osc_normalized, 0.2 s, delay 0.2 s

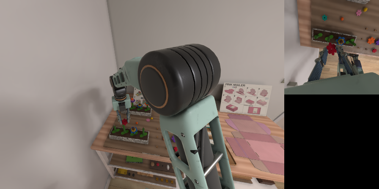R 373 363 228, -1 0 -100, 50 -87 0, 34. Base. Camera 5 156 720, 79 19 -58, 24 -97 0

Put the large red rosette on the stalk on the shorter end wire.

[0.012, 0.196, -0.117, 0.000, 0.001, 0.048, 0.55, 0.000, 0.000, 0.000]
